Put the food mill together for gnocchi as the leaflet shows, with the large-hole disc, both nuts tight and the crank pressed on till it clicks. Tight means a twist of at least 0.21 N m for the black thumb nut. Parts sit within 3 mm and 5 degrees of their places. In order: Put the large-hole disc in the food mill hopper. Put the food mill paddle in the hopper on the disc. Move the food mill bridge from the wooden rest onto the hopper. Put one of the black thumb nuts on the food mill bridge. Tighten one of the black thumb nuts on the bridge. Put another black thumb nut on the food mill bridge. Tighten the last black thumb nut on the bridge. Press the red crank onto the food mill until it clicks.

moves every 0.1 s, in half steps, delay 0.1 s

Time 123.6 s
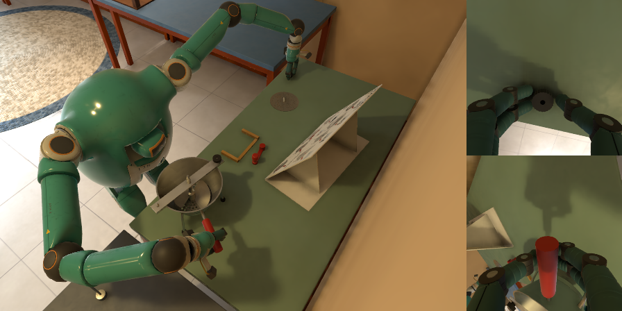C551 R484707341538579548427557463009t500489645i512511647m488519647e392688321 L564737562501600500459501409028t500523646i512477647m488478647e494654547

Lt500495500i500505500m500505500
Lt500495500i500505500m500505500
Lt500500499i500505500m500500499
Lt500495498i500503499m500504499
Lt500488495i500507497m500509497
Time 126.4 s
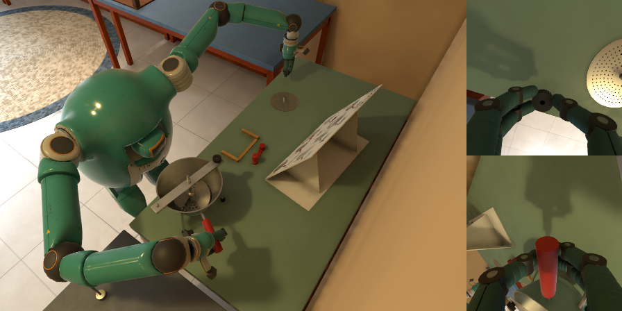C551 R484707340538579548427557463009t500489645i512511647m488519647e393688321 L558727553501600501466501406018t500518645i512484646m488482646e482657556

L448438420498474502500t500481492i500513495m500516494e471492512
L448438420498474502500e477494509
Rt500503499 L448440420498472502500t500482492e485494506
L448440420498470502500e492494501
L448440420498470502500e500494498
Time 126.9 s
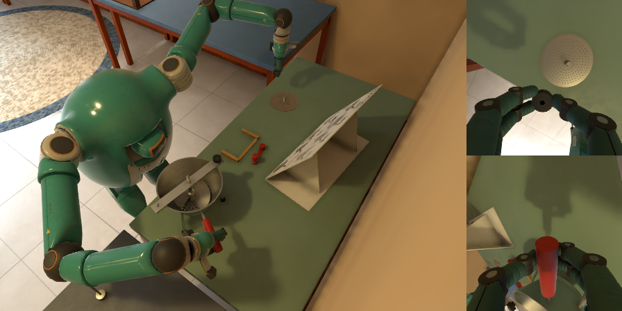C551 R484707340538579548427557463009t500489645i512511647m488518647e393688321 L543709530501600501491501400017t500517645i512484646m488482646e474655560

L448442418498470502500e509496495
L448442418498468502500e517494492
L445448416498466502500e525494487
L445452414498466502500e532492482
L445458412498466502500e539492477
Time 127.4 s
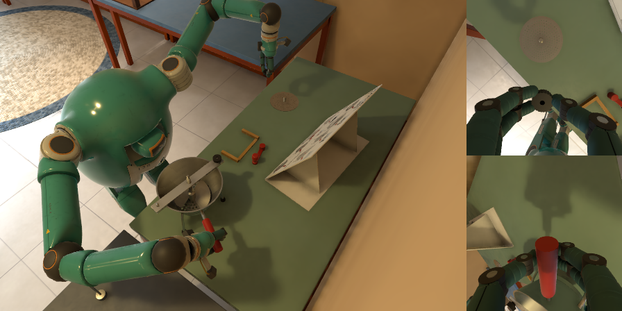C551 R484707341538579548427557463009t500489645i512511647m488518647e393688321 L529693508501600501521500402017t500517645i512484646m488482646e476654558

L445462410498464502500e549492470
L442468408498464502500
L442472406498464502500
L440480407498464502500
L440486407500462502500
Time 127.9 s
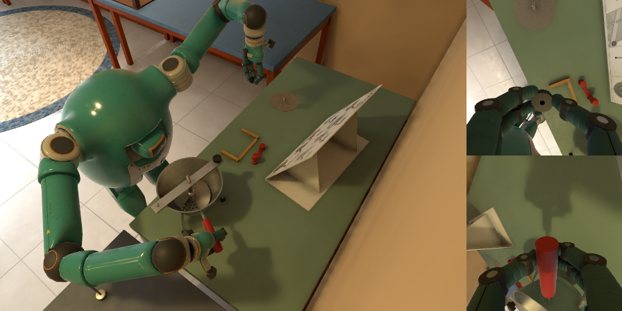C551 R484707341538579548427557463009t500489645i512511647m488518647e393689321 L514684484501600500551500414017t500517645i512484646m488482646e490651550

L440492405498462502500
L440496403498462502500e572490413
L440498403498462502500e564482399
L440498405500462500500
L440502405500464500500
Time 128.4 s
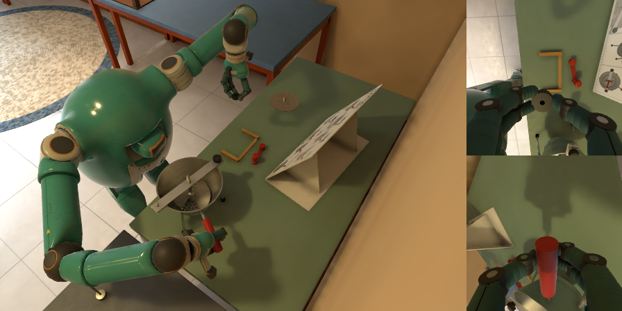C551 R484707341538579548427557463009t500489645i512511647m488518647e393688321 L500681461501600501575500433017t500517645i512484646m488482646e509648527

L440500405498464502500
L440500405498464502500
L440500405498464500500e506468384
L438500405498464500500
L438500407498466500500
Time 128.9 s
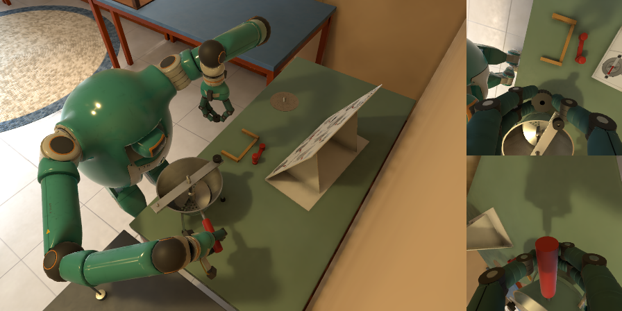C551 R484707340538579548427557463009t500489645i512511647m488518647e393688321 L482682432501600501593500464017t500517645i512484646m488482646e518642495

L440502405498466502500t500485494i500511496m500514495
L440504405498468502500t500483493i500512495m500515494
L440506407498470500500t500482492i500513495m500516494
L438508407498470500500
L438510405498470500500
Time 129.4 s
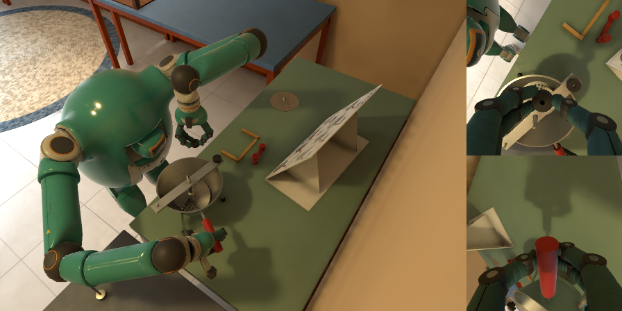C551 R484707340538579548427557463009t500489645i512511647m488518647e393688321 L466682407500600501600500494017t500517645i512484646m488482646e511636465

L438512405498472500500
L440516407498474500500
L440518407498476500500
L443520412500478502500
L448520418498480502500
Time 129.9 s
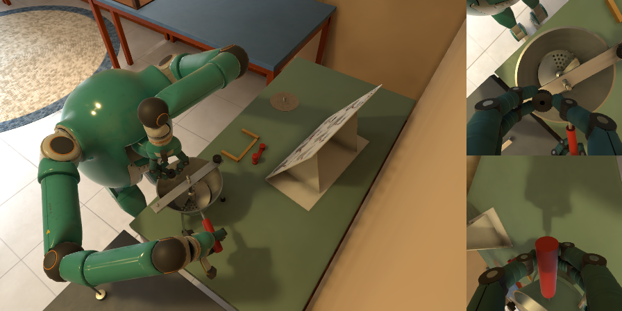C551 R484707340538579548427557463009t500489645i512511647m488518647e393688321 L451686384501600501598499518017t500517645i512484646m488482646e495634440

L459518432498486500500
L472512455498492500500
L485506476498494500500
Lt500488495i500508497m500512496
hold
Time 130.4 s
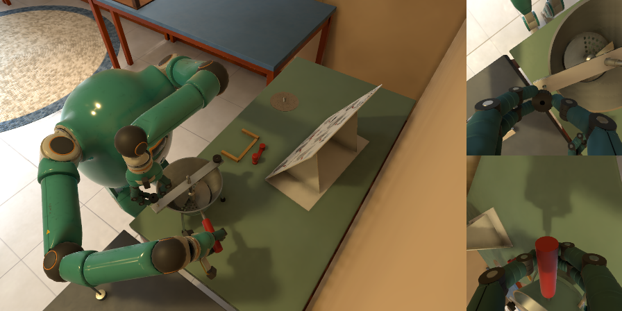C551 R484707340538579548427557463009t500489645i512511647m488518647e393688321 L440690366500600501595500531017t500517645i512484646m488482646e482637427

hold
L500502502
L502510504
L505518507
L505522507
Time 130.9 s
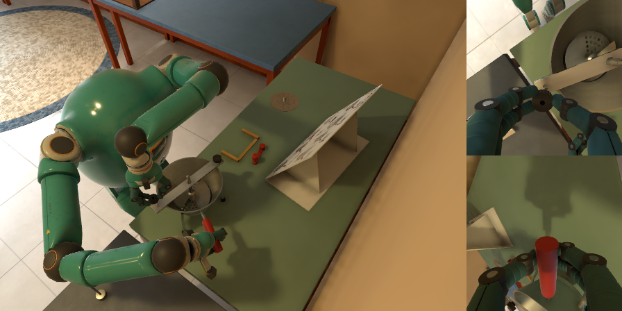C551 R484707340538579548427557463009t500489645i512511647m488518647e393688321 L440691366500600500595500532018t500518645i512484646m488482646e483637427

L502520504
Ri500496498 L500512500
hold
hold
L500500500
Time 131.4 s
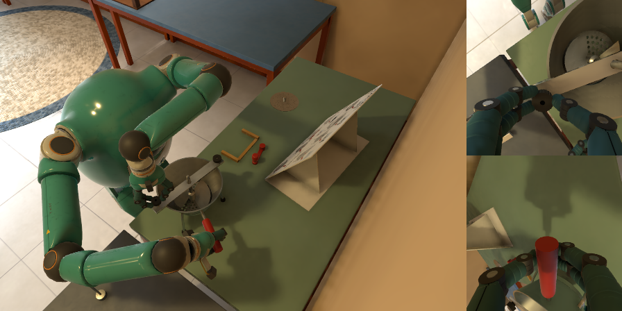C551 R484707340538579548427557463009t500489645i512510647m488518647e393689321 L440695367500600500595500532018t500518645i512484646m488482646e485639428

hold
L500502500
L500504500
L500506500
L500506500
L500506500
L500508502
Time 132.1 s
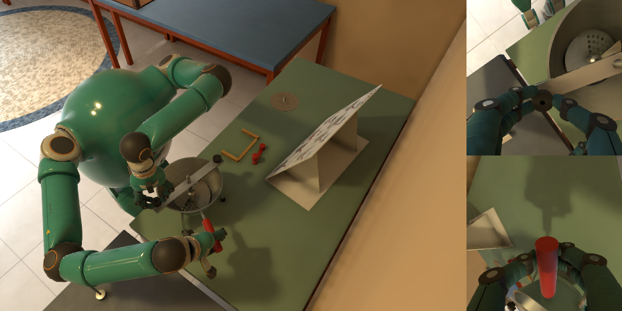C551 R484707340538579548427557463009t500489645i512511646m488518647e393689321 L441697367500600500595500532018t500518645i512484646m488482646e485639427

L500510502
L500508500
L500508500
L500508500
hold
